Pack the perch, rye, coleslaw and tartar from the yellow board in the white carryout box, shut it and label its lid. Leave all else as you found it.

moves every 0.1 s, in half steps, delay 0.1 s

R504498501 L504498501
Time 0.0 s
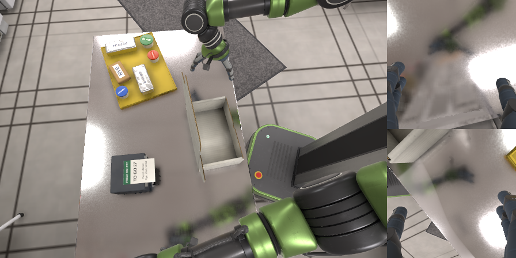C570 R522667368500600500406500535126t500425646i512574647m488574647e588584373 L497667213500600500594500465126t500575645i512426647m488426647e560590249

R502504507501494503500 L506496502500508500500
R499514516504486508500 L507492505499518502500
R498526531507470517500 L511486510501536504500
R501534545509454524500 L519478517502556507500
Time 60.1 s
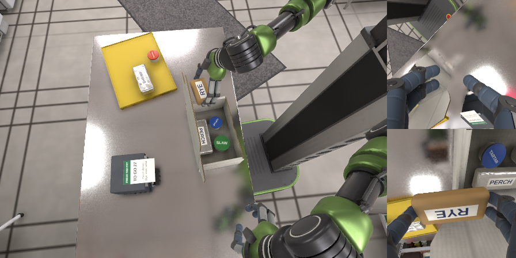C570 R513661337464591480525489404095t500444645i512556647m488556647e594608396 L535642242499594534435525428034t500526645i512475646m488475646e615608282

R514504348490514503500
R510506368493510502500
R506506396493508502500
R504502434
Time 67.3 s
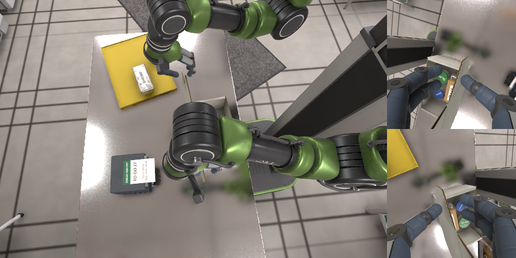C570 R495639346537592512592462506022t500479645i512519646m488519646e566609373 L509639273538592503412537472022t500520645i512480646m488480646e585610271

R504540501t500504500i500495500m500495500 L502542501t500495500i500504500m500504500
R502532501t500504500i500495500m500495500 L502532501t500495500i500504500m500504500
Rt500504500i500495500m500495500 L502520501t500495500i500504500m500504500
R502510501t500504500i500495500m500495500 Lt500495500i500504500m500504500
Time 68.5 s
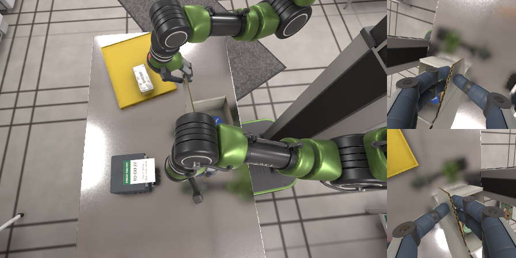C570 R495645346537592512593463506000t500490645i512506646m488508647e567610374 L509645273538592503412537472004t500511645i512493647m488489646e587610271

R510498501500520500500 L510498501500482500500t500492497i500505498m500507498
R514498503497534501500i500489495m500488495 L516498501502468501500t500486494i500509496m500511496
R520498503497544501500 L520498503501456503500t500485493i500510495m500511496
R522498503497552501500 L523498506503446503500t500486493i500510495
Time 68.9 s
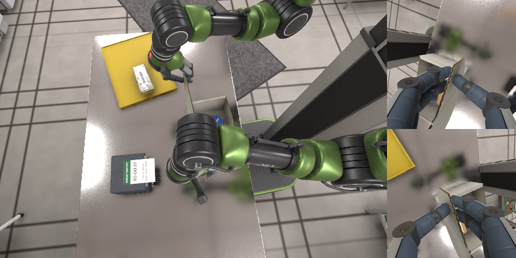C570 R497645346538592506593463493000t500491644i512505646m488508646e569610375 L511645273537592508416537460000t500509645i512494646m488491646e588610271

R525498502497556501500 L525498508503442503500m500511495
R526498498497558503500 L524498510503442503500m500512495
R527498496495560502500 L521498512503442503500i500509496
R525500494495560502500i500491496m500487493 L523500514503442503500
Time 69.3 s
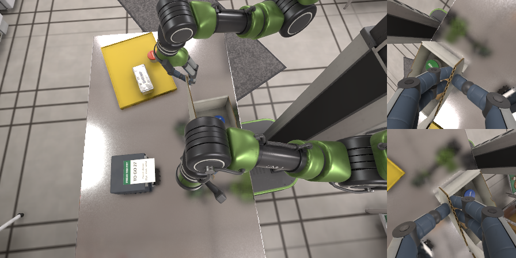C570 R501645346536593491585464463000t500491645i512504645m488508647e572610376 L515645275530593522434537434000t500509644i512495645m488491646e592610271

R526500492495560502500 L522500516502442505500
R527500490496558505500 L521500518502442505500
R525500488496558505500 L521500520502442507500
R525502488496558505500 L518502521502442507500
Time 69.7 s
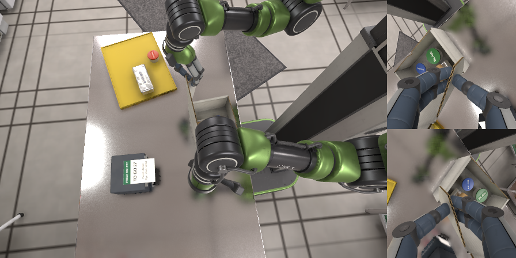C570 R504645345530593480573465441000t500491645i512505646m488507646e577611378 L517645277520593529453536419000t500509644i512495645m488492646e597611270

R524502485494558504500 L517502523504442508500
R522502484494558506500 L516502522504442508500
R522502484494558506500 L515502524504442508500
R521502482493558508500 L515502524504442508500
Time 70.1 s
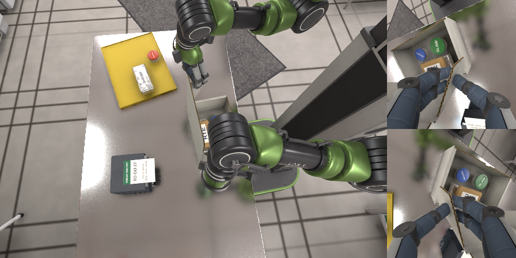C570 R507645342519594470552465422000t500491645i512505646m488507646e581611380 L519645280506594535479535409000t500509644i512494645m488492646e602611270

R521502482493558508500m500489495 L512502525503442510500
R520502479493558508500 L512502525503442510500
R520502479493556508500 L510502525505442510500
R519504481492554510500 L511504523504446512500
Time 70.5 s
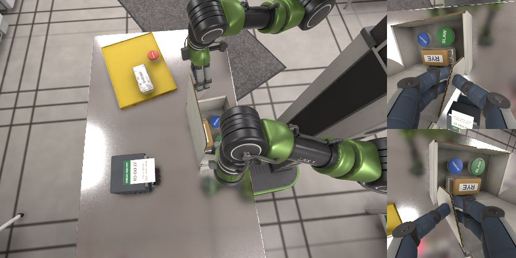C570 R510646339502593463524463410000t500491645i512506646m488506646e586610383 L521646284489593536510537407000t500509644i512494645m488492646e607610269

R522506484490548516500 L516506522504452518500
R533514490488534528500 L527516520500466530500
R543524498488520542500 L541524516496480543500
R551532505489508551500 L550532513492492552500
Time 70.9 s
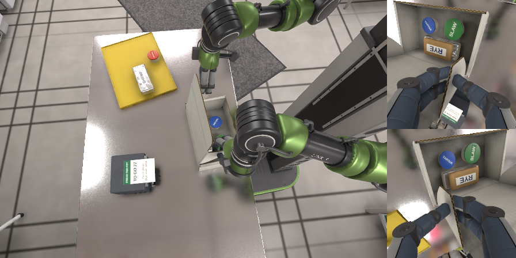C570 R513648338485590460512461409000t500491644i512506646m488506646e595609390 L523648287471590532522538410000t500509644i512494646m488493646e618608266

R554536508489502556500 L553536512491498556500
R552540508489498557500 L552540509491502558500
R546544507489496557500 L546544507491504558500
R542548508491494558500 L540548505489506557500
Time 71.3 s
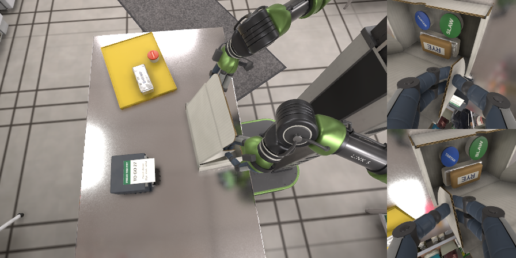C570 R521655339456578455525462411000t500491644i512506646m488506646e608601409 L531655288442577525509537408000t500509644i512494646m488493646e636600251

R537552509495492558500 L537552504487508557500
R530554510497488558500 L531554502483512555500
R526552511499486557500t500511495i500491496m500492496 L528552499480514552500
R518544508502486549500t500504499i500497499m500497499 L520544498482514545500
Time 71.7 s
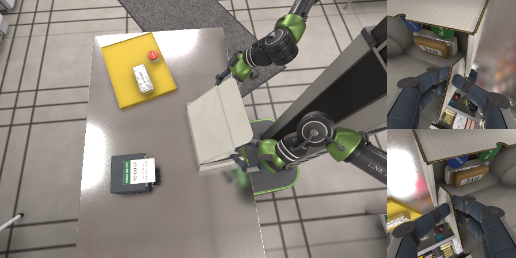C570 R525662341439563452538470413000t500491644i512506646m488506646e601595426 L536662288425563522496530405000t500509644i512494646m488493646e633595232

R513534506503488539500t500499500i500501500m500501500 L513534498486512535500
R508522503502492524500t500498500i500502500m500502500 L509520499490508522500
Rt500497500i500503500m500503500
Rt500496500i500504500m500504500 L502504501
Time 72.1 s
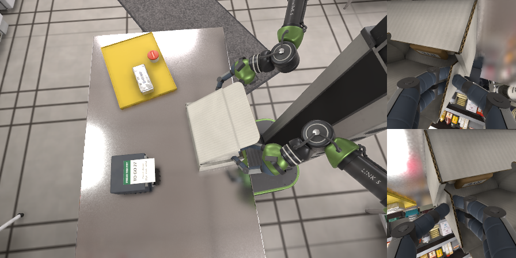C570 R527666341432552449547478414003t500488645i512508646m488508646e591595430 L537666288418552523487522403000t500508644i512494646m488493646e623595225

R502500501499500502500t500490500i500511500m500510500
Rt500489500 Lt500488495m500511495
hold
Rt500499500
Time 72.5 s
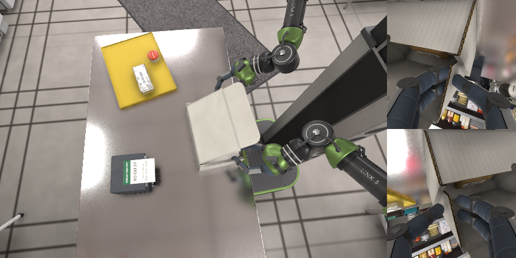C570 R527666341431552449547478415022t500478645i512517646m488517646e590595430 L537666288418552523487521403000t500509644i512493646m488493646e623595225

Rm500502500
R500500500
hold
R498502499
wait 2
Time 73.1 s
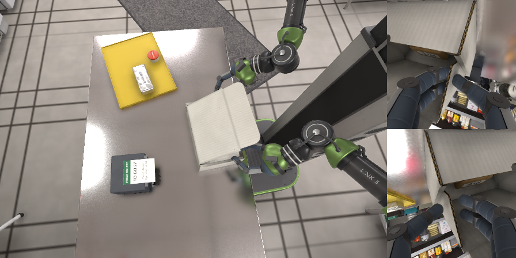C570 R527666341431552449547478415022t500480645i512519646m488519646e590595430 L537666288418552523487521403000t500509644i512493646m488493646e623595225

R500500500
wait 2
R510490501
R521482505501500498500 Lm500512494
R540466507501500496500
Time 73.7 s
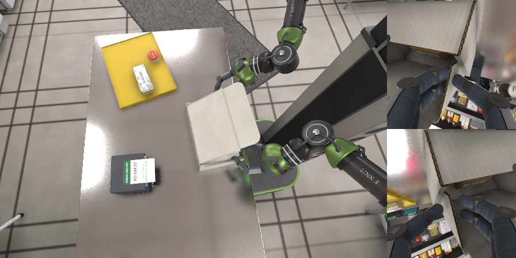C570 R527666341431552449547478415022t500480645i512519646m488519646e588595431 L537666288418552523487521403000t500509644i512493646m488493646e623595225

R550460513505500493500t500495500i500506500m500505500
R544470519518498485500t500486500i500514500m500514500
R529490531532496475500t500479500i500522500m500522500
R510506546545492469500t500478500i500523500m500523500
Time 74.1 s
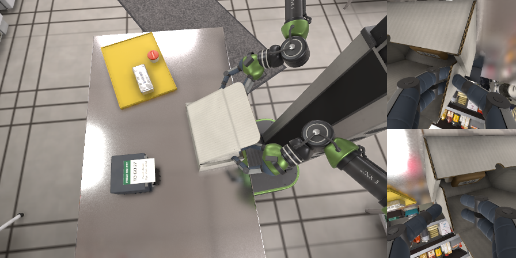C570 R534661344435560453546481413045t500468645i512530647m488530647e579592435 L537666288418552522487521403000t500509644i512493646m488493646e623595225

R495512558548488464500i500516500
R484506560546484465500t500492500
R475496559539482467500
R462484548530478468500
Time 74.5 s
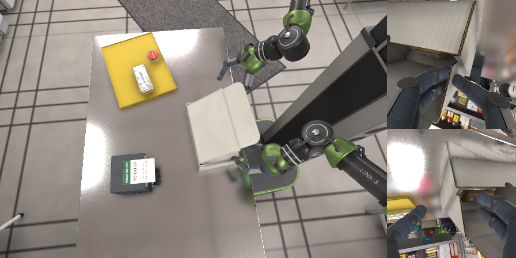C570 R534663352450579465549493413074t500454645i512545647m488545646e603591432 L537666288418552523487521403000t500509644i512493646m488493646e623595225

R449472537523476470500
R433462521514474471500
R421454509508474471500
R408454485499468466500 L500500500
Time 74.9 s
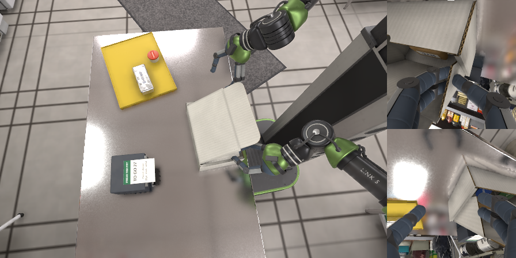C570 R527659357468590469559493419075t500453645i512546647m488546646e622595409 L537666288418552523487521403000t500509644i512493646m488493646e623595225

R397456462492464461500
R399470436486458455500
R407484415481454451500
R421502399478452448500
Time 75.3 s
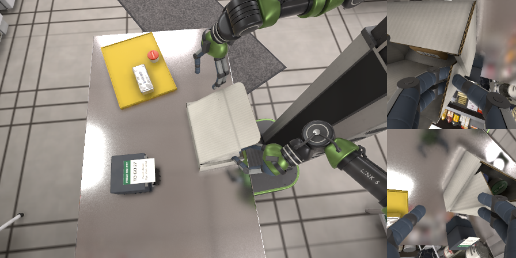C570 R511653348499592461571473434075t500453645i512546647m488546646e604607388 L537666288418552523487521403000t500509644i512493646m488493646e623595225

R434516386474454447500
R449530379473456448500
R463540375473456448500 Lt500490496i500509497m500511495
R478548374473458450500 Lt500496499i500504499m500505498
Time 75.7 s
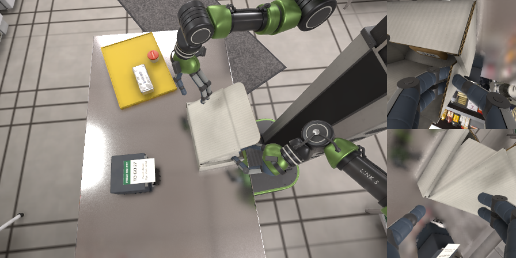C570 R502657330535581453572445458075t500453645i512546647m488546646e576611378 L537666288418552523487521403000t500509644i512493646m488493646e623595225

R490556376473460450500 Lt500501500i500499500m500499500
R503554393475466455500 Lt500502500i500498500m500498500
R510546415481474464500 Lt500503500i500497500m500497500
R512530447487484476500 L508494503t500504500i500496500m500496500
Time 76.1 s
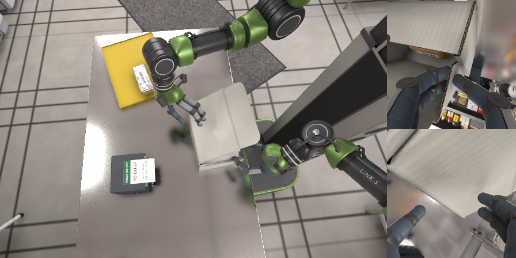C570 R502664313561565454563425479075t500453645i512546647m488546646e556607369 L537666288418552523487522403002t500510645i512491646m488491646e623595225

R510516472 L518486504t500511500i500490500m500491500
L537470509501500498500t500510500i500490500m500491500
L555456513501500496500t500503500i500496500m500497500
L560444521512490489500t500507501i500491501m500492501
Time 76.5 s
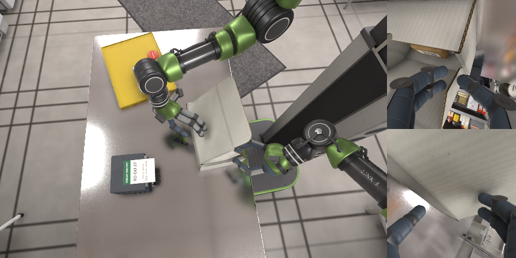C570 R503667308568558455558420485075t500453645i512546647m488546646e553606367 L540664288418552523487522403020t500520645i512483646m488483646e616594220

L557440530527478484500t500506501m500492501
L550440540541466480500i500493500
R503500503500500500500 L544442549550458477500i500496500
L541442554557456477500m500498500
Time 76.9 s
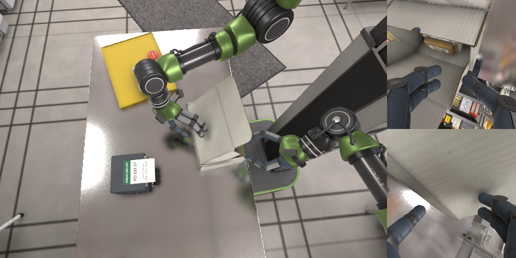C570 R503667308568558454558420485075t500453645i512546647m488546646e553606367 L548655293419555521500536407032t500525646i512476647m488476647e605593216

L538442555558456478500t500501500
L532442553562456479500
L526444553562456481500
L514446551563454484500
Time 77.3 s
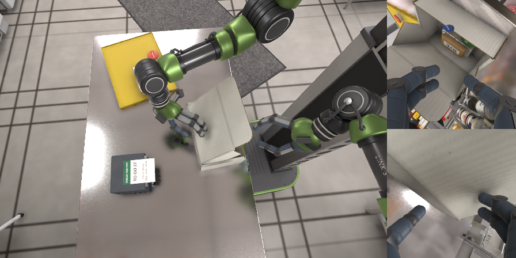C570 R503667308568558454558420485076t500453645i512546647m488546646e553606367 L554646301421558520527562426035t500526646i512475647m488474647e605595218

L501448551562454485500
L486450548561454487500
L474452546563452490500
L462452542563452490500
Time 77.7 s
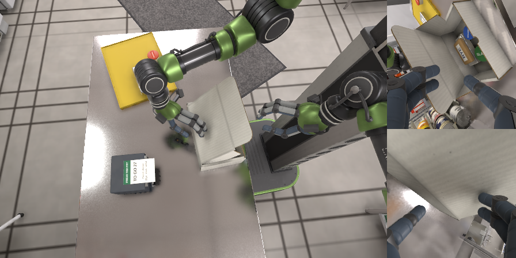C570 R503667308568558454558420485076t500453645i512546647m488546646e553606367 L553638309420557520547579459035t500527646i512475647m488474647e610596222

L458448536561452489500
L460448529555460489500
L468450521545468492500
L479464512532480494500
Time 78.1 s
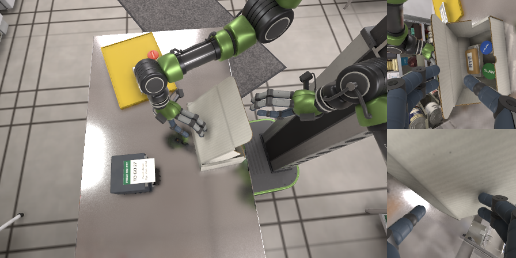C570 R503667308568558454558420485076t500453645i512546647m488546646e553606367 L547630314419556518557582499035t500527646i512475647m488474647e618598227

L490478505
hold
hold
hold
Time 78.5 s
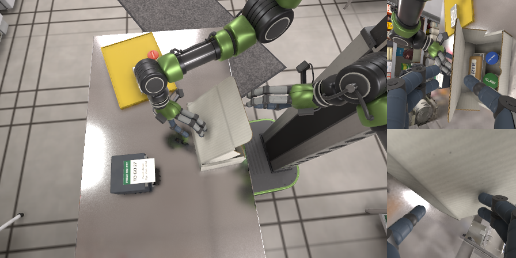C570 R503667308568558454558420485076t500453645i512546647m488546646e553606367 L545627315419556518558581511035t500527646i512475647m488474647e621598229

hold
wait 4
R505500504503504497500 L494504500499498504500t500495500i500505500m500506500
R508500503508510494500 L487510500498498506500
R511498504514518490500 L475518498498498512500t500495500i500505500
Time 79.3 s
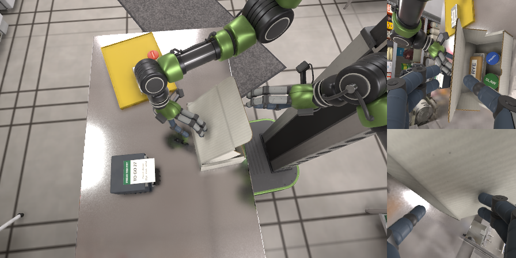C570 R503667309568557454557419483075t500453645i512546647m488546646e553606367 L544627314418555518557581511028t500523646i512478647m488478647e621598229

R514498503519524488500 L469526498497498516500t500494500i500506500m500506500
R514498503519524488500 L467532497496498518500t500495500i500505500m500506500
R512498502517520489500 L472534497495500520500t500495500i500505500m500506500
L478530497497500516500t500494500i500506500m500506500
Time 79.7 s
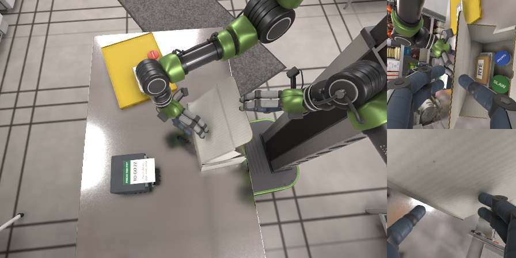C570 R505667309566558452548418468075t500453645i512546647m488546646e554606367 L539631314414548516550586510017t500518646i512483647m488484647e622598230

L484524497497500514500t500495500i500505500m500506500
L490514499t500494500i500506500m500506500
L496508501t500494500i500506500m500506500
Lt500495500i500506500m500506500
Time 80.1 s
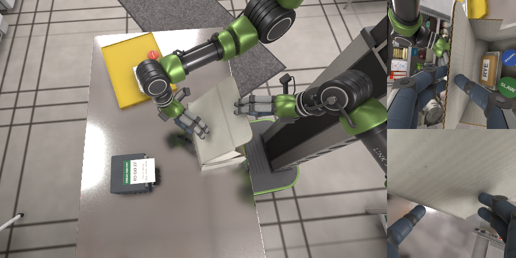C570 R505667309565558451546418465075t500453645i512546647m488546646e554606367 L536634313411543515545589509003t500510646i512490647m488492647e622598229

Lt500501500i500503500m500505500
R504500501 Lt500491495i500509496m500507496
L501500503t500481489i500516491m500514492
Lt500474484i500521488m500519489
Lm500518490
Lt500477486
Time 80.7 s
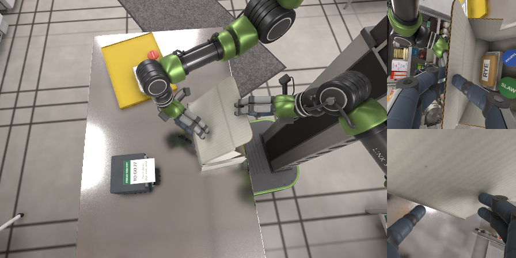C570 R505667309566558451546418465076t500453645i512547647m488546646e554606367 L536635313411543515545589509000t500508644i512492646m488495646e622598229

Lt500477487
L504498501499500502500
Ri500499500 L504502501499500510500
L508506503495500520500
R504500501502502501500 L512514502493500533500
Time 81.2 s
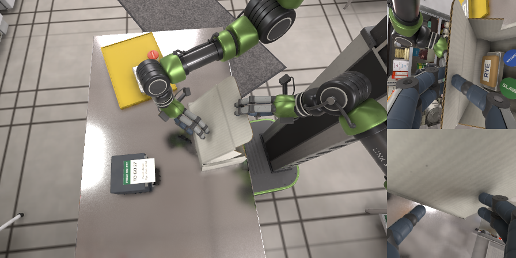C570 R506667309565558451546418465076t500453645i512546647m488546646e554606367 L537635313409538515540592508000t500507643i512492646m488495646e620597228

L516518503490500547500
L518522504489502556500
R504498499 L517524506490502560500
L515524505490502560500t500479488i500522488
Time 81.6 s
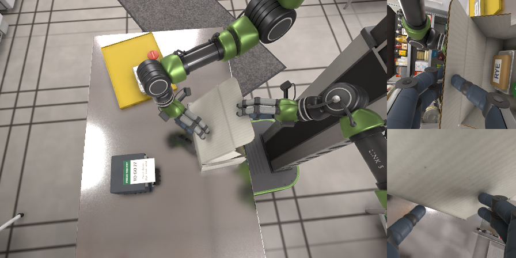C570 R506667309565558451546419464075t500453645i512546646m488546646e554606367 L539638313402516513516599503000t500507643i512490647m488494646e608597223

R504498501501500498500 L515524505491500558500
R503500503501502498500 L513522506491500558500
R501500503 L509522505489500557500
R501498503499502497500t500500501 L507524505489502557500i500524487
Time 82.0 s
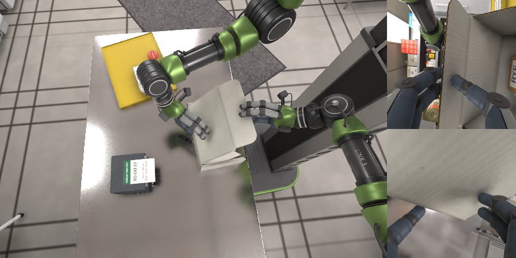C570 R506667309565558451545419464076t500453645i512546646m488546646e554607367 L540641314402486513486599497000t500507643i512489647m488494646e598600227

R502498501499502497500 L505524504489502556500
R502498501499502496500 L503526503489502551500
L501526503491500545500
L499528502493500532500
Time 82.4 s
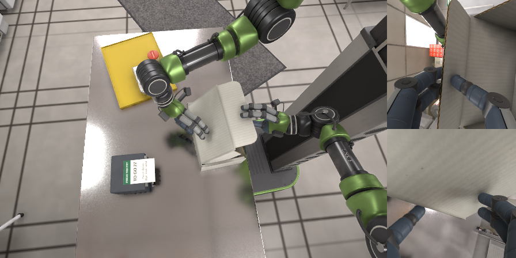C570 R506667309566557450544418464076t500452646i512546646m488546646e554606367 L541644314409461515459591492000t500507643i512489647m488494646e597604235

R502500501 L498530499
Rt500501500 L496530499499500502500t500480489i500525486m500519489
L492530499501500492500
L490528499501500485500
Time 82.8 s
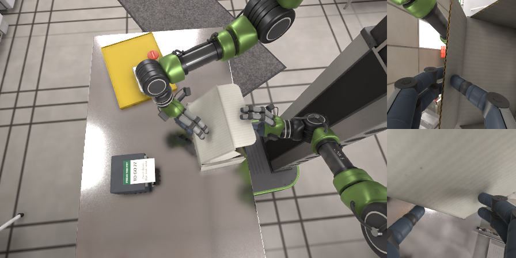C570 R505667309565557450544418464077t500452646i512546646m488546646e553606367 L540649314412456516454589492000t500506643i512491646m488493646e598605239

Rt500502500 L488526498502500482500t500486493i500518491m500516492
L488522498502500482500t500495498i500506498m500506498
L488520498502500482500t500500499i500498501m500500501
L492516497501500484500t500501499i500496501m500499500
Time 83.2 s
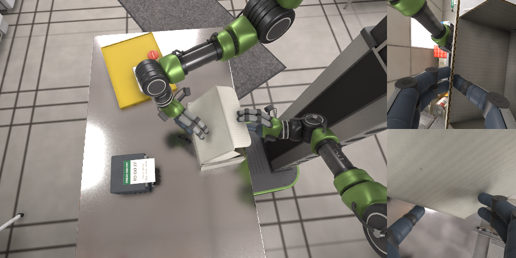C570 R505667309565557450544418464077t500452646i512546646m488546646e553606367 L539652314409463515461592493000t500508644i512492645m488491646e599605238

Rt500502500 L496514499501500484500t500502499i500495501m500498500
L500512500503500484500t500504500i500495500m500498499
L502510501503498484500t500510502i500490500m500491499
Rt500503500 L504510501505498480500t500510502i500490500m500492499
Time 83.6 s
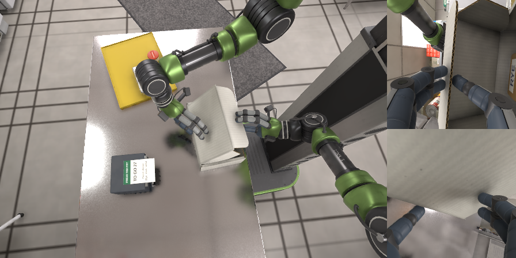C570 R505667309565557450544418464077t500452646i512546646m488546646e553606367 L538654314406469515468595494011t500512643i512484647m488483647e599604237

L504510501505496474500t500509502i500491500m500493499
L504512501507496468500i500494500m500497499
R506500500500500500500 L504512501508496465500
R506500500501498503500 L504512501507494460500t500502500i500500499m500504498
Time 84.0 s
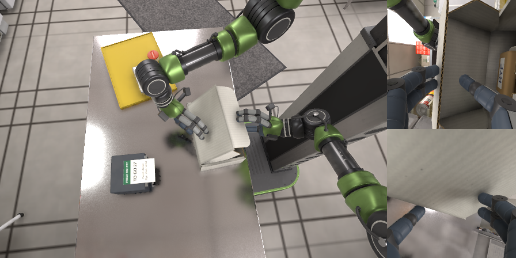C570 R505667309565557450544418464076t500452645i512546646m488546646e553606367 L539656314402482512482598497031t500520645i512474647m488472647e599604235

R508500501501498504500 L504514501508494458500i500502499m500507498
R508500501502496507500 L504514501507494454500i500504499m500509498
R508500501501496509500t500503500 L504516501508496452500i500504500m500510499
R508502501503496510500 L504514501508496452500i500504501m500511499
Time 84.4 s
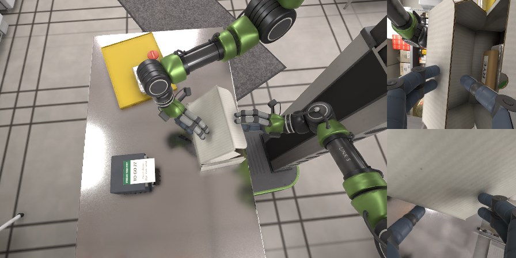C570 R506667309564559452547420464076t500453645i512546646m488546646e555607367 L539659314400504508504600500030t500522645i512477646m488473646e601602232

R510502501503496510500i500501500 L506514502511496451500m500511499
R510502501503496510500 L506512502511498449500m500511499
R510502501502496511500 L508510503512498447500m500510499
R511502499502494511500 L508506503511500444500m500509499
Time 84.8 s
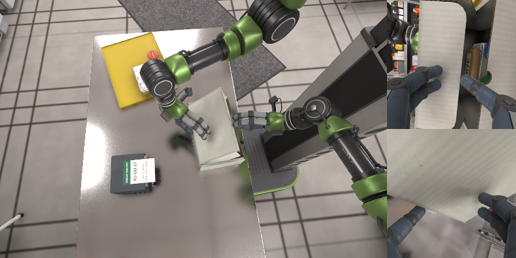C570 R506667309562564454553423464076t500453645i512546646m488546646e557607368 L540662314405529507529595505025t500522645i512479647m488481646e608601230

R511502499502494511500 L509504505513500445500
R508502501503496510500 L507502505512502453500m500502500
R506502500502498507500 L506502506511502463500m500499501
Ri500499500 L504500506506502477500m500497502
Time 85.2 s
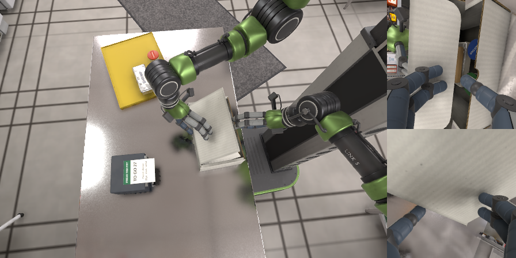C570 R507668309559568456558427464076t500454645i512547646m488546646e560608368 L541663314415552509553584510022t500522645i512479647m488487645e617600232

Lm500495502
Lm500494502
Rt500501500 Lm500493502
Lm500492503
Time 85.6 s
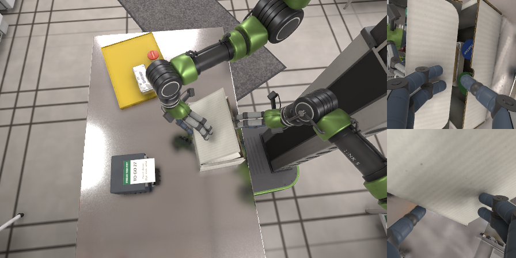C570 R507668309559568456558427464076t500454645i512547646m488546646e560608368 L541664314418556509557581511022t500522645i512479647m488485645e618601233

Lm500491503
Ri500498501 L501498504503502499500m500490503
R506500500501498504500 L502500505504502495500m500490502
R508502501502498507500 L505504504503500492500m500490502
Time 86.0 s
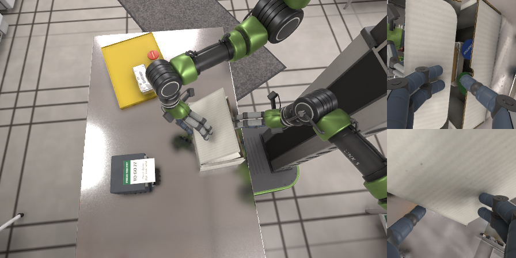C570 R507668309559568456558427464076t500454645i512547647m488546646e560608368 L541664314418557510558581511024t500522645i512479647m488483646e619600234

R511504499504496512500t500500501 L509508505505500487500m500490502
R513506500507496517500 L511514506504500482500m500490502
R515506501507494522500 L513516506505502479500
R515508499507496523500i500497500 L513520506506502477500
